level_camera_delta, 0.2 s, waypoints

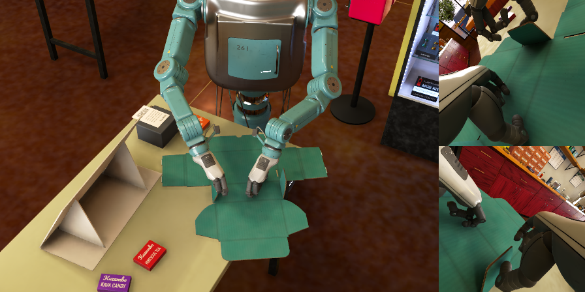R -7 1333 1136, 18 98 -8, 42 -15 -90, 29, tips 16 17 107, 16 77 108, 6 44 74. L 115 1386 1177, 0 100 -1, 51 1 86, 28, tips 15 -17 106, 16 -77 107, 6 -44 74. Base. Camera 1385, 0 71 71, 100 1 0

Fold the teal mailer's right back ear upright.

R523510501500494496499t501500500i500500500m500500500 L501507501500500500501t502501500i500500501m500501499 B500500500
